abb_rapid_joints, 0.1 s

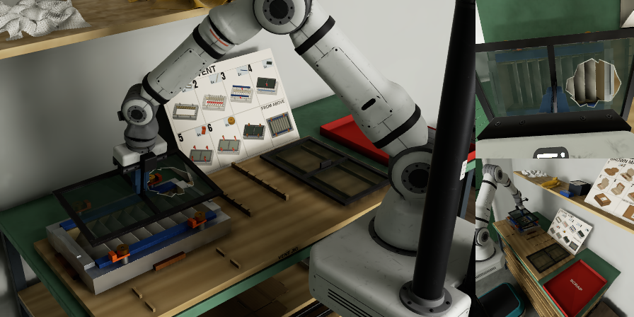R joints -34 37 96 -12 38 47, 573 314 157, 20 -2 -98, -7 -100 0, 7. Torso joints 586. Camera -490 947 886, 66 -58 -48, -66 -75 -1
MoveAbsJ [-34.1,37.1,96.4,-11.7,38.2,46.9], vmax, fine, tool0;
g_MoveTo 7.2;
Set_torso [586.4];

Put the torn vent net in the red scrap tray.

MoveAbsJ [-30.5,33.1,102.5,-9.0,37.7,45.0], vmax, fine, tool0;
g_MoveTo 0.0;
